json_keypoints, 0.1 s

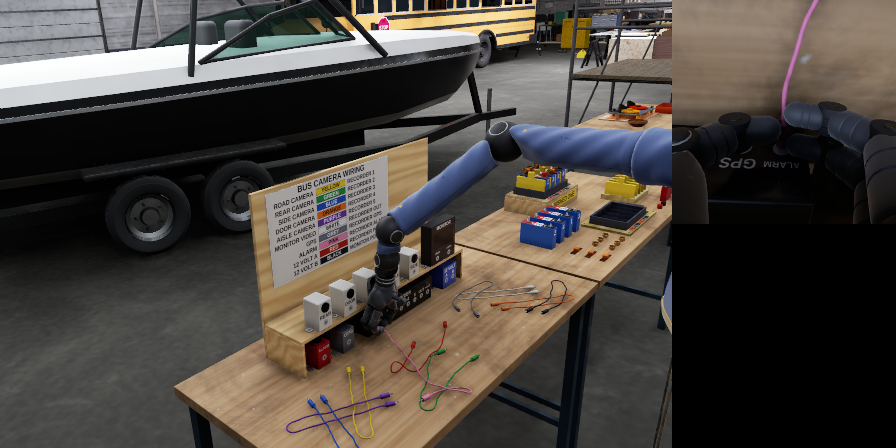R 879 -461 35, 13 -7 -99, 49 87 0, 3, tips 0 -14 159, 15 9 159, -15 13 161. Base. Camera 553 1134 1012, 26 -90 -35, -97 -26 -5
{"arm": {"points": [864.0, -452.3, 154.1, 873.6, -470.8, 35.3, 884.8, -450.6, 35.4], "thumb": [0.0, -14.3, 158.5], "index": [15.2, 9.3, 159.4], "middle": [-15.2, 13.5, 161.0]}, "base": [0.0, 0.0, 0.000]}

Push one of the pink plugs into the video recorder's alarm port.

{"arm": {"points": [871.1, -456.3, 154.5, 881.5, -473.5, 35.7, 891.3, -456.1, 35.8], "thumb": [0.0, -0.3, 149.4], "index": [15.2, -0.5, 153.5], "middle": [-15.2, -0.6, 153.0]}}
